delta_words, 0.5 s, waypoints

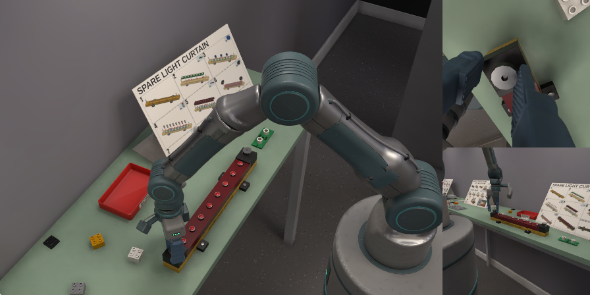R -125 1207 842, 0 100 0, -32 0 95, 36. Base. Camera 1276, 0 71 70, 100 0 0

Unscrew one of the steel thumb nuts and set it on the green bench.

R near 1 tipaway 0 close 36 B500500500
